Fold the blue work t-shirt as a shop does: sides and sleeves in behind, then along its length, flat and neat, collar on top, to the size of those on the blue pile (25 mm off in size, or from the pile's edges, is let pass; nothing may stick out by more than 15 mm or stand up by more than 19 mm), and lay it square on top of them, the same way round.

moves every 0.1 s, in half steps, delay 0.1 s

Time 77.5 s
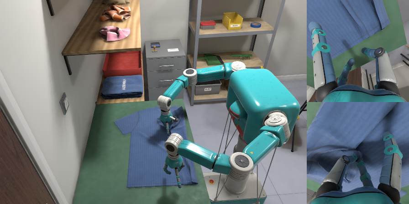C538 R509775531510600501401510495000t500494625i575500622m500504627r425500622e551712584 L512755429500600501597499523028t500521623i592500612m500479623r405500609e578708398

R482508487500500494500
R486508491
R490508496500500498500
R496504498
hold
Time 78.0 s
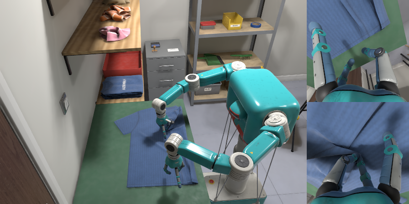C538 R504778528515599501401515495000t500493625i575500622m500504627r425500622e553714571 L512755429500600501597499523028t500521623i592500612m500479623r405500609e578708398

hold
hold
R504498504
R508500508
R510502510500500498500
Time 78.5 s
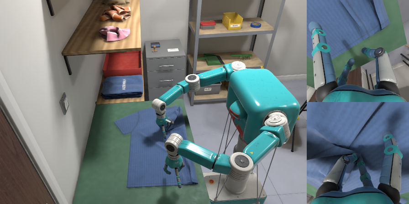C538 R504779528515599501401515495000t500493625i575500622m500504627r425500622e553715571 L512755429500600501597499523028t500521623i592500612m500479623r405500609e578708398

R510502510
R508500508
R508500510
hold
R504498502500498500500
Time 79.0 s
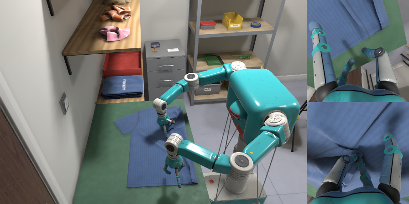C538 R506780531516599501401516495000t500493625i575500622m500504627r425500622e552715576 L512755429500600501597499523028t500521623i592500612m500479623r405500609e578708398

hold
hold
R500496500i501500500m500457464
R500494500t500520485i506500497m500468476r495500498
R502494500t500501495i514500492m500491491r486500492
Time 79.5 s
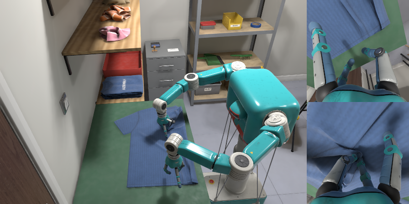C538 R506780531516599501402516494000t500493625i576500622m500504627r424500622e552715576 L512755429500600501597499523028t500521623i592500612m500479623r405500609e578708398

R502494500t500488498i515500490m500515496r485500491
R502492500t500485499i515500490m500518496r484500489
R502492500t500485500i511500492m500521496r490500493
Rt500494501m500512500r494500495
R502494500t500499500m500504501
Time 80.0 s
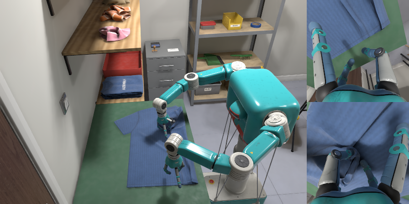C538 R506779531516599501401516494028t500478623i595500609m500520622r405500610e552715576 L512755429500600501597499523028t500521623i592500612m500479623r405500609e578708398

hold
Rt500501500
Rm500499500
Rm500499500
R502494500
R502482500500500504500
R500468502500502508500e493476522
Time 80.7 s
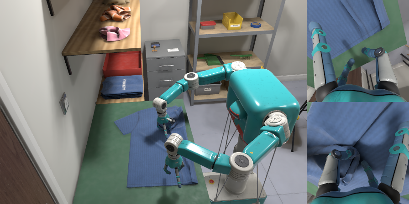C538 R506778531516599501401516494028t500479623i596500608m500521623r404500608e552715577 L512755429500600501597499523028t500521623i592500612m500479623r405500609e578708398

R498458506500502512500
R498450508500500512500
R495442514500500510500
R491440522500502508500
R491444532500500506500
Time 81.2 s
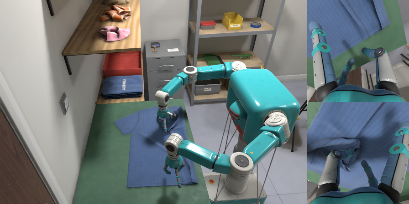C538 R504765533506600501400506495028t500479623i596500608m500521623r404500608e550707585 L512755429500600501597499523028t500521623i592500612m500479623r405500609e578708398

R489446538498500506500
R488452544500500506500
R488460544500500504500
R491468538500500504500
R493476530
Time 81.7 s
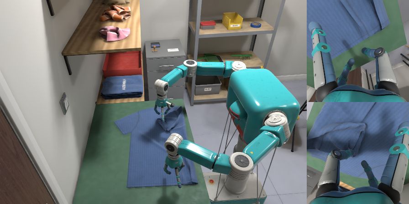C538 R501753544501600500400501495028t500479623i596500608m500521623r404500608e550700595 L512755429500600501597499523028t500521623i592500612m500479623r405500609e578708398

R497486518
R500494506
hold
hold
B501500500
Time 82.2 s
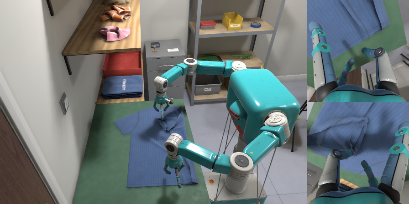C538 R500751547500600500400500495028t500479623i596500608m500521623r404500608e551699598 L512755429500600501597499523028t500521623i592500612m500479623r405500609e578708398

B507500504
B520500511
B533501521
L496502496 B544501528
R498498496 B553502531
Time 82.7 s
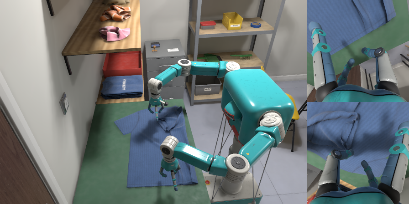C538 R488751540500600500400500491028t500479623i596500608m500521623r404500608e540699595 L506755423500600501596500527028t500521623i592500612m500479623r405500609e573708396

B557503531
B559504529
B558505523
B551506517
R504494504 L502494502 B542506508
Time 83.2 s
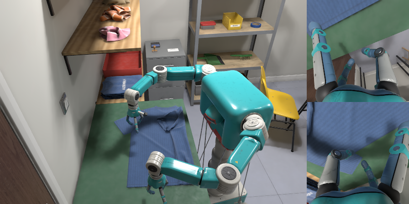C538 R455751514500600500403500476028t500479623i596500608m500521623r404500608e499699576 L490755401500600501591499541028t500521623i592500612m500479623r405500609e561708384

R508492504 B530507494
B517508484
hold
hold
hold
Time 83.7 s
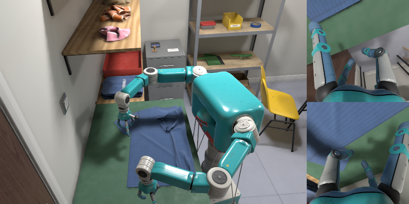C538 R445751511500600500403500475028t500479623i596500608m500521623r404500608e484699571 L481755398500600501591499542028t500521623i592500612m500479623r405500609e552708380

hold
hold
hold
hold
hold
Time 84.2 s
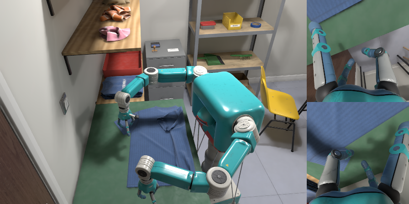C538 R445751511500600500403500475028t500479623i596500608m500521623r404500608e485699571 L481755398500600501591499542028t500521623i592500612m500479623r405500609e551708380

hold
R495498516500502500500t500501500m500499500 L496498510500502500500t500499500m500501500r499500499 B500500500
R491498534t500506498i498500501m500491497r502500501 L487498522500504500500t500496498i503500497m500507497r500500499
R486498550500504500500t500503500i499500500m500498500r501500500 L481498531500506500500t500500501i504500496m500501500r499500499
R480502557500506500500t500507497i499500501m500490496r501500501 L475500539500510500500t500496499i503500497m500506498r499500499
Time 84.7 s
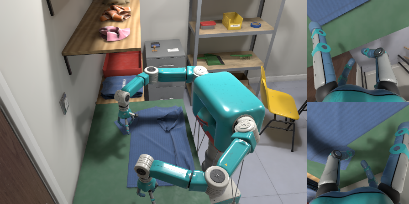C538 R444751516500600500403500476021t500482622i595500609m500517622r405500609e485699574 L479755401500600501592499540023t500519622i592500612m500482622r406500610e550708382

R478506563500508500500t500498501i502500499m500502501r498500499 L472504541500512500500t500493497i501500499m500510496r501500501
R475506567500508500500t500498501r499500500 L472504543498510502500t500501500i506500495m500498501r497500497
R475508567500508500500 L470506543498510502500
R474512563500508500500 L470510541500512500500i505500495r497500497
R474516557500508500500m500501501 L473512537500512500500i502500498r497500497
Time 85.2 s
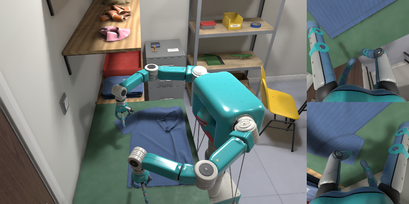C538 R437754533500600500401500484022t500482623i597500608m500517622r404500609e485701585 L471757412500600500595500530023t500519622i595500609m500483622r406500611e541709390

R474518553500508500500e503504522 L475512535500512502500i501500499
R474518549500508502500 L475514533500512502500
R474520545500508502500 L477516531500510500500
R474524541500506500500 L477518529500510500500
R473522537500506500500 L477518527500510502500
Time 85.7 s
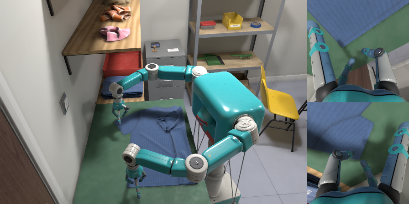C538 R429760547500600500400500491023t500482623i597500608m500518623r404500609e486703591 L463762421501600500598499520026t500520623i595500610m500481623r406500611e533711400

R473528533500506500500 L479520523500508502500
R475532529 L479524521500506500500
R477538523 L481528519
R479540519 L485530515
R483536513 L492528510
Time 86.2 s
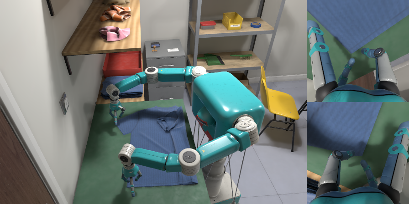C538 R422770555500600500400500494023t500482623i597500608m500518623r404500609e486708589 L457769427500600500599500514026t500520623i595500610m500481623r406500611e528713410

R488524510 L494520508
R494512506 L498510504
R500502502
hold
hold
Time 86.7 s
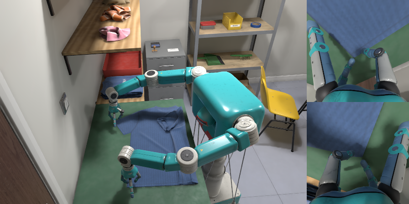C538 R419775557500600500400500494023t500482623i597500608m500518623r404500609e485712585 L456774429500600500599500514026t500520623i595500610m500481623r406500611e527716414

hold
hold
L500496500
hold
hold
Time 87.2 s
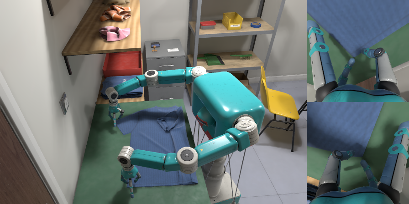C538 R419775557500600500400500494023t500482623i597500608m500518623r404500609e485712585 L456774429500600500599500514026t500520623i595500610m500481623r406500611e527716414

L502496500
hold
hold
R502498498500508500500
R500498496500514500500
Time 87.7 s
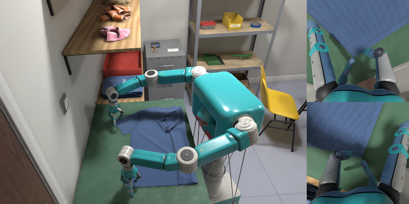C538 R419775557500600500400500495023t500482623i597500608m500518623r404500609e485712585 L456774429500600500599500514026t500520623i595500610m500481623r406500611e527716414

R500498496500518500500 L502498500
R502498496500522500500 L502500500
R502502496500528500500 L502502500
R502504496500530500500 L502502500
R500504496500530500500 L500504500
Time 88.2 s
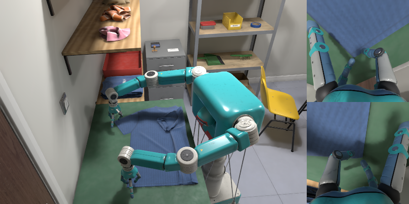C538 R419776556500600500401500517023t500482623i597500608m500518623r404500609e485712583 L456774428500600500599500514026t500520623i595500610m500481623r406500611e527716414

R500506494500530500500 L500506500
R502508496500532502500 L502508500498500502500
R502508498500530502500 L504508500
R502506498500526500500 L502508500
R502508498500522500500 L502508500
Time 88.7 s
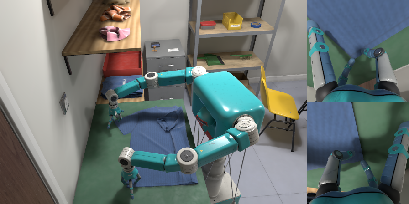C538 R419778555500600500410499544023t500482623i597500608m500518623r404500609e485714582 L455777428499600499599501514026t500520623i595500610m500481623r406500611e527717414

R502508500500514500500 L502508500
R502506500500508500500 L502506500
R502502500500504500500
hold
hold
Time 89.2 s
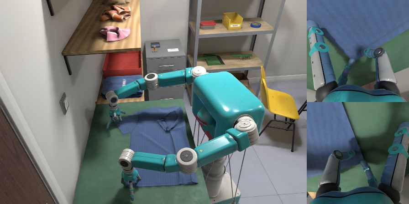C538 R419780554500600500415500553023t500482623i597500608m500518623r404500609e486715580 L455779428499600499599501514026t500520623i595500610m500481623r406500611e527718415

L502498502
R502500500 L502500500
R502504500 L502502500
R502506500 L502502500
R502504500 L502502500
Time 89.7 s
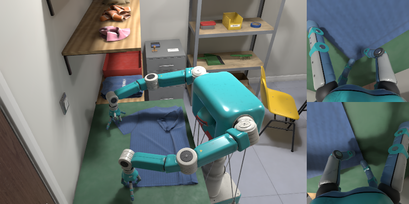C538 R419781554500600500415500553023t500482623i597500608m500518623r404500609e486716580 L455780428499600500599501514025t500520623i595500610m500481623r406500611e527718415

R502506500 L502502500
R502508500
R504508500 Lt500500501
L500504500
hold
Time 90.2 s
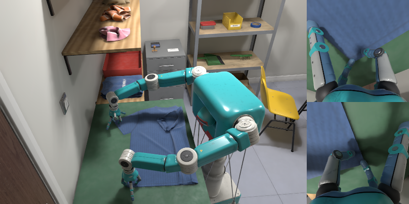C538 R419782554499600500415499553023t500482623i597500608m500518623r404500609e486716580 L455780428499600499599501514025t500519623i595500610m500480623r406500611e527719415

Lm500499501
Rt500500501 L500502500
R502506500
Lt500501501
hold
